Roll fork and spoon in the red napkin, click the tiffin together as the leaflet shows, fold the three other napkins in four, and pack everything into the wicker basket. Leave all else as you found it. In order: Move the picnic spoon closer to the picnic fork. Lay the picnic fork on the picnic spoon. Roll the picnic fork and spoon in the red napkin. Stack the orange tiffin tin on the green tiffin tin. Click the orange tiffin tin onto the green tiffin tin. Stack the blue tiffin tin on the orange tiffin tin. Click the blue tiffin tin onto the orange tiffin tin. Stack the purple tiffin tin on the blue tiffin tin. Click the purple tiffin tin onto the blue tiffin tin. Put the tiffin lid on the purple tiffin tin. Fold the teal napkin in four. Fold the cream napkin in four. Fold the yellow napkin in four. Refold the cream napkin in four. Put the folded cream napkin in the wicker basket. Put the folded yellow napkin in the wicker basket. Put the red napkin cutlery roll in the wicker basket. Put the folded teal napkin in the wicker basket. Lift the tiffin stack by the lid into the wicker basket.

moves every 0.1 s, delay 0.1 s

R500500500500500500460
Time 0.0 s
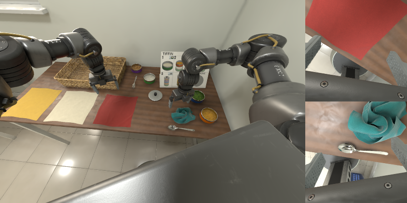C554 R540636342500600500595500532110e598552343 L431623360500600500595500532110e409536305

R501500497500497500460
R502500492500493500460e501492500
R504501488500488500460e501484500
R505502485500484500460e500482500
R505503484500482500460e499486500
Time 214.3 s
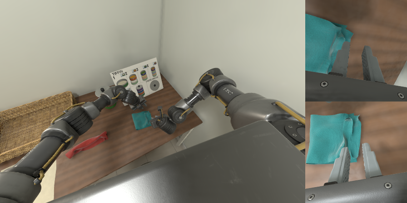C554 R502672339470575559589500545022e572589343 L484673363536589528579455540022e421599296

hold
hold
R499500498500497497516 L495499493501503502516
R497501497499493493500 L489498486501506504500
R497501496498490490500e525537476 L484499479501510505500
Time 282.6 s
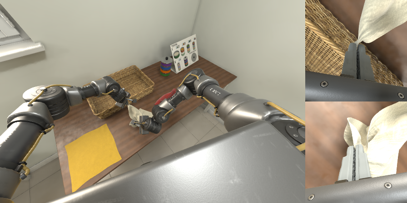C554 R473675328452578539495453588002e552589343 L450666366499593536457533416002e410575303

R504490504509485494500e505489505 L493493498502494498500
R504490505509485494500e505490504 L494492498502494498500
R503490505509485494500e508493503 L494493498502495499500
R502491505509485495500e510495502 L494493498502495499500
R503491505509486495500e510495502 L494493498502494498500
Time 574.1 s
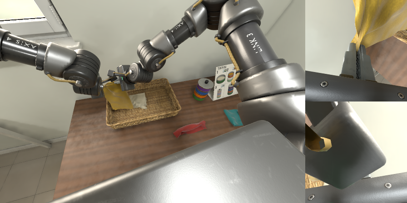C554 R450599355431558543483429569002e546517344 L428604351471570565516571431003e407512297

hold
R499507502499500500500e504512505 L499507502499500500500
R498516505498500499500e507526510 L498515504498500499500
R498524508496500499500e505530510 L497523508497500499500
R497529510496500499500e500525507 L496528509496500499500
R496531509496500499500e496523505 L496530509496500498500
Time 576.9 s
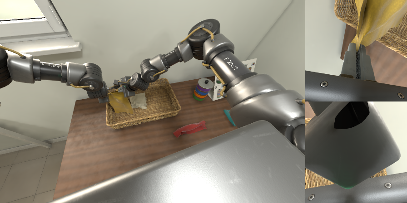C554 R447626363433566534481440578002e546545350 L425630359474579555519560422003e400535302

R496507515498500499500 L496510513498500499500
R495510517497500499500 L495513515498500499500
R495512517 L495515515e498517501
R496514515 L496515514499500500500e497523501
R497516514 L496516513
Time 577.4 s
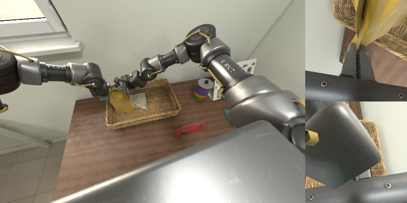C554 R444631371433567531480443580002e545550350 L423636365475581552520557421003e400541302

R498516514 L496516513
R497515515502500500500e492511498 L497515515502500500500
R497513517503500501500 L496514516503500500500
R496512518503500501500 L495513517503500501500
R496512518503500501500 L495512517503500501500e504518501
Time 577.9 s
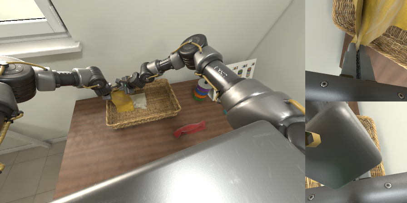C554 R442639379432566533480441579002e541557349 L421645373474581553520558421003e401551304

R496512518503500500500 L496512517503500501500e503522500
R496511518503501500500e495521497 L495512518504500501500
R496512518505501501500 L495512518505500501500
R496512518506500502500 L496511518506500501500
R496512518507500502500 L496511518508500502500e505520499
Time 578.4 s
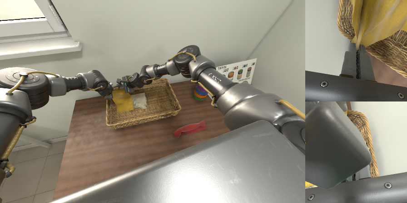C554 R440646389432563537481436575002e538567348 L419651383473577558518563425003e405560304

R496512517508500502500 L496512517508500502500e503524497
R496512517508500502500 L495512517508500502500
R495512517508500502500 L495512517508500502500
R496511518508501502500 L496511516508500502500
R496510517508501502500e489526488 L496510516508500502500e507524496
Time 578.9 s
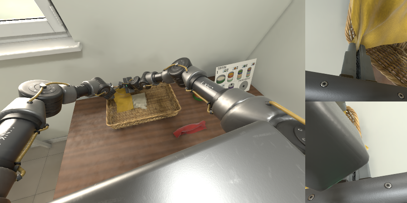C554 R438653399430555544483426565002e532578343 L416658393471567568516573434003e409572304

R497510516508500502500 L497509515509500502500
R497510514508500502500 L496509514509500502500
R497506512507501502500 L497506511507500501500
R498505508505501501500 L498503507505500501500
R500502504 L499501503
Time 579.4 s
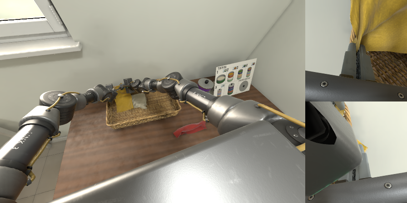C554 R435658407428546552487417554002e524592334 L414663401469556577514583446003e415584302

L500500501
hold
hold
hold
R501505499 L500505499
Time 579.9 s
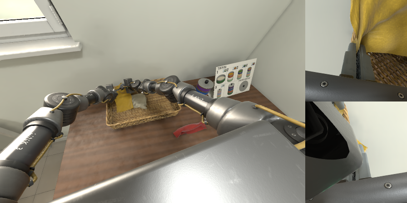C554 R435658408428545553487416553002e523592334 L414663402468554578513584447003e415584302

R503511497499500500500 L502510499
R506516493497500500500 L504515497499500500500
R508517490496500499500 L505517495497499499500
R509517486495500498500 L506518492495499499500
R509514483493500498500 L507516489494500499500
